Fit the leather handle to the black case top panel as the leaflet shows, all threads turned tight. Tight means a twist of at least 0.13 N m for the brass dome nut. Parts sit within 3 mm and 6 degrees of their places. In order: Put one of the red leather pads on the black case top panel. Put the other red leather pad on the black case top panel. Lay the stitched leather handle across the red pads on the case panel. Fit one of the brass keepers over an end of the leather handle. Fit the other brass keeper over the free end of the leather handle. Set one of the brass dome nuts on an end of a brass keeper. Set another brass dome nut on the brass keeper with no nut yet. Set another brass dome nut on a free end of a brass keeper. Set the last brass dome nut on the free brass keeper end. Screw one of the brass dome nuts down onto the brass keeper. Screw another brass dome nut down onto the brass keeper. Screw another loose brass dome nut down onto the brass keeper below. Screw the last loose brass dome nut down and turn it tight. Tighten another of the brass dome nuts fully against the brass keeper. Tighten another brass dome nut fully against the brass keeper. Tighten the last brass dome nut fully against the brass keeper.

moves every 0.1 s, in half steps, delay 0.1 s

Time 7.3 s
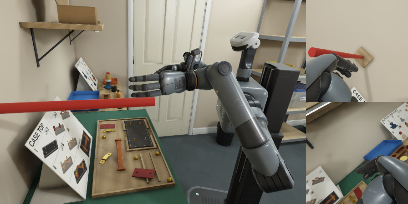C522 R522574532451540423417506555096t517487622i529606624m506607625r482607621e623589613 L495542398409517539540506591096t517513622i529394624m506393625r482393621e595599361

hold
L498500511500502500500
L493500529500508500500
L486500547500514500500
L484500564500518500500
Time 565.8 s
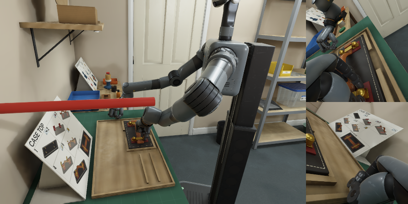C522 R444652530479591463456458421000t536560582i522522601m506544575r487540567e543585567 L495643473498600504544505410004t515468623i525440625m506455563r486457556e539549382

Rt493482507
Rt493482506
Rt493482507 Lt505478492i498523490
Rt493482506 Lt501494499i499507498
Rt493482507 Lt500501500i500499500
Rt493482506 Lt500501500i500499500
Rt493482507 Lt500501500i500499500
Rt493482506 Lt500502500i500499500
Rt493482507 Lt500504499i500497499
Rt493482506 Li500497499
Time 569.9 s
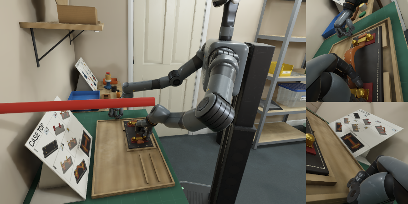C522 R444652530479591463456458421000t536560582i522522600m506544575r487540567e543585567 L495643473496600503571505430010t517472623i525435625m506457575r487459567e550560380

Rt493482506
Rt493482507 Lt500495500i500504500
Rt493482506
Rt493482507 L500500497i500505500
Rt493482506 Lt500499500i500501500
Rt493482507 Lt501488496i499513495m500500499r500500499
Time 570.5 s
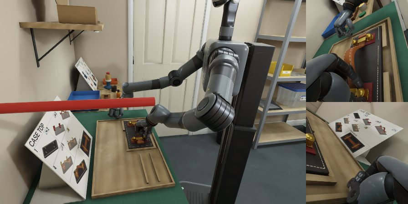C522 R444652530479591463456458421000t536560582i522522600m506544575r487540567e543585567 L495643473496600503571505430006t517469624i525437625m506457575r487459567e550560380

Rt493482506 Lt502477491i498523489m500500497r500500497
Rt493482507 Lt504470487i498529485
Rt493482506 Lm500500497r500500497
Rt493482507 Lm500500497r500500497
Rt493482506 Li498528486m500500497r500500497
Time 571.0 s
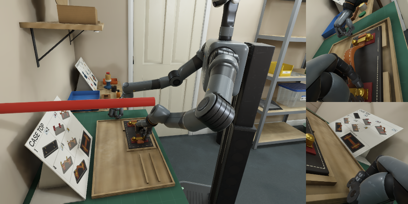C522 R444652530479591463456458421000t536560582i522522600m506544575r487540567e543585567 L495643473496600503571505430000t513465622i525440624m506457570r487459562e550560380

Rt493482507 L500500500t509474489m500500497r500500497
Rt493482506
Rt493482507 Lm500500497r500499497
Rt493482506 L501500501501510499500
Rt493482507 L501500501501524499500i498528485m500500497r500499498
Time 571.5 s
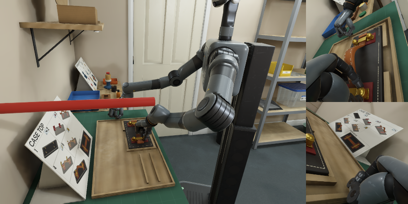C522 R444652530479591463456458421000t536560582i522522600m506544575r487540567e543585567 L495643473496600503571505429000t513465622i525440624m506456567r487459558e550559380

Rt493482506 L500500500500522500500
Rt493482507 L500500500500510500500
Rt493483506 Lt509474489m500499499r500499499
Rt493482507
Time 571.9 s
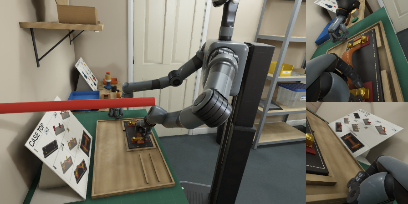C522 R444652530479591463456458421000t536560582i522522600m506544575r487540567e543585567 L495643473496600504562505422001t514465622i525440624m506456564r486457557e547557380

Rt493482506
Rt493482507 L501500501500510500500
Rt493483506 L501500501500524500500
Rt493482507 L501500501500524497500
Rt493483506
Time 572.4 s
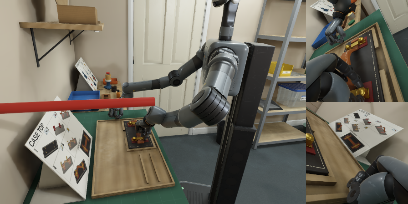C522 R444652530479591463456458421000t536560582i522522600m506544575r487540567e543585567 L495643473497600504553505415002t515466623i525440624m506455564r486457556e543553381

Rt493482507 L500500500500502500500t508476491i498525488
Rt493483506 Lt508475490i498526487
Rt493482507 Lt509473488i498529485
Rt493483506 Lt508472488
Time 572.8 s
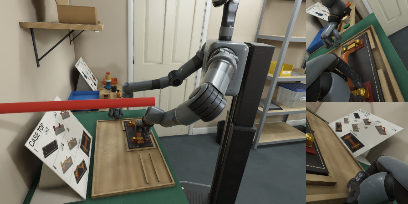C522 R444652530479591463456458421000t536560582i522522600m506544575r487540567e543585567 L495643473497600504551505414002t515466623i525440624m506455564r486457556e543552381

Rt493482507 L500500500500510500500
Rt493483506 L500500500500524500500
Rt493482507 L499500499501522499500
Rt493483506 L500500497501510499500
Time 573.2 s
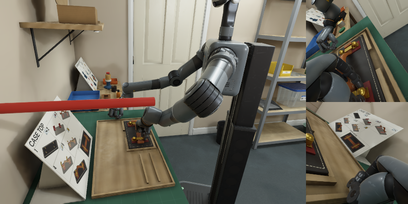C522 R444652530479591463456458421000t536560582i522522600m506544575r487540567e543585567 L495643473498600505540505409003t517467623i525440624m506455564r486457556e539548382

Rt493482507 L501500499
Rt493483506
Rt493482507
Rt493483506 L501502499500506500500
Rt493482507 L501502499500512500500
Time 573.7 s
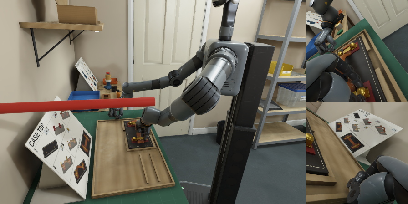C522 R444652530479591463456458421000t536560582i522522600m506544575r487540567e543585567 L495643473498600505539505408003t517466623i525439624m506455564r486457556e538547382

Rt493483506 L501500499499510499500
Rt493482507
Rt493483506 L501502499500502500500
Rt493482507
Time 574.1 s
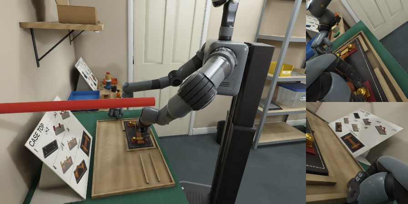C522 R444652530479591463456458421000t536560582i522522600m506544575r487540567e543585567 L495643473498600505534505406003t518467623i525439624m506455564r486457556e536545383

Rt493483506
Rt493482507 L503502500500496500500
Rt493483506 L503502500500490500500
Rt493482507 L503500500500486500500
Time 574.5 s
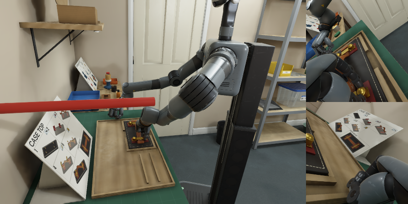C522 R444652530479591463456458421000t536560582i522522600m506544575r487540567e543585567 L495643473497600505537505407003t517467623i525439624m506455564r486457556e537547382

Rt493483506 L501500499501484499500
Rt493482507 L501502499501488499500
Rt493483506
Rt493482507
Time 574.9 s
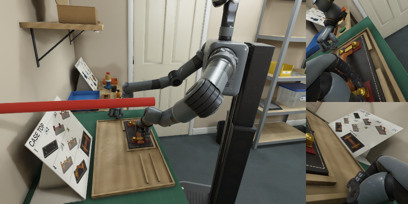C522 R444652530479591463456458421000t536560582i522522600m506544575r487540567e543585567 L495643473498600505544505411002t516466623i525439624m506455564r486457556e541550381

Rt493483506
Rt493482507 Lt507474489i498528486
Rt493483506 Lt503487496i499514495
Rt493482507 Lt500501500i500500501
Rt493483506 Li500499500
Rt493482507 Lt500502500i500499500
Rt493483506 Li500499499
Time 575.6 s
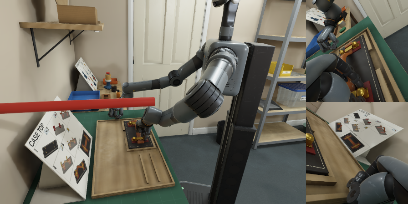C522 R444652530479591463456458421000t536560582i522522600m506544575r487540567e543585567 L495643473498600505544505411006t515469623i525437625m506455564r486457556e541550381

Rt493482507 Lt501502500i500499499
Rt493483506
Rt493482507
Rt493483506
Rt493482507
Rt493483506
Rt493482507
Rt493483506
Rt493482507 Lm500500501
Rt493483506 Lt500501500m500501505r500501505
Rt493482507 Li500500501m500500506r500503506
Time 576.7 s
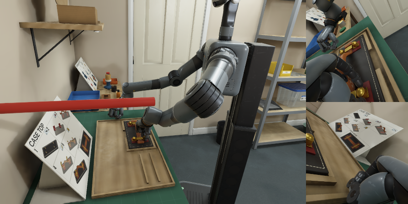C522 R444652530479591463456458421000t536560582i522522600m506544575r487540567e543585567 L495643473498600505544505411008t516470623i525436624m506456565r486457557e541550381

Rt493483506 Lm500500506r500502507
Rt493482507 L499498501500492500500m500500506r500501505
Rt493483506 L500498503500480500500t500501501m500500505r500500504
L501500501499474499500
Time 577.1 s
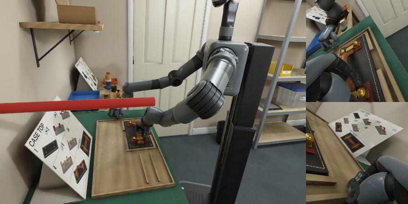C522 R444652530479591463456458421000t536559582i522522600m506544575r487540567e543585567 L495643474497600505551505414009t516471623i525436625m506456573r487460565e543552381

L501500499499472501500
L500500500499472501500t501500500
L500502500500472500500
Ri505559522 L500502500500472500500
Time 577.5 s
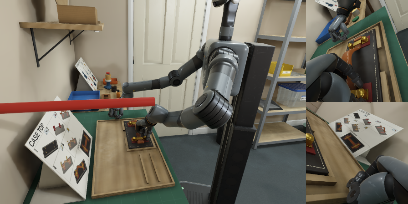C522 R444652530479591463456458421000t536559582i522522601m506544575r487540567e543585567 L496642474497600503568505427010t517472624i525436625m506456574r487460566e550559380

L499502499500472500500
L499502499501478501500
hold
hold
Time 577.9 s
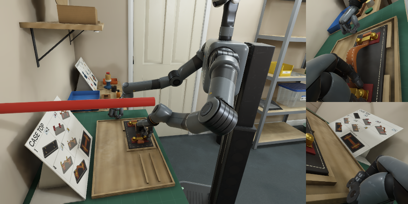C522 R444652530479591463456458421000t536559582i522522601m506544575r487540567e543585567 L496643473496600504578506438010t517472624i525436625m506456574r487460566e554564381

hold
Lt500499500i500502500
Lt500494500i500506500
L499502499
Lt500499500i500506500
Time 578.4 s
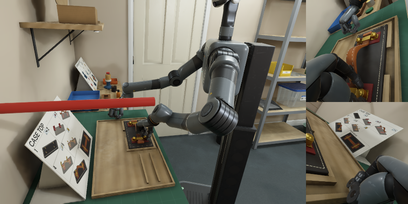C522 R444652530479591463456458421000t536559582i522522601m506544575r487540567e543585567 L496643473496600504578506438006t517470624i525439626m506456574r487460566e554564381

Lt501489497i499512496m500500499r500500499
L497502497t502478492i498522490m500500497r500500497
L497502497499500499500t504469486i498530483
Lm500500497r500500497
Lt505469487i497530484m500500497r500500497
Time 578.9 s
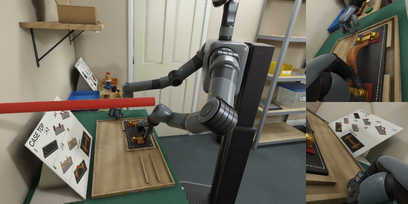C522 R444652530479591463456458421000t536559582i522522601m506544575r487540567e543585567 L496643473496600503578505438003t515467623i525441625m506456571r487460563e553564381

Lm500500497
Lm500500497r500500497
hold
Lm500500497r500499497
L497500497500504500500
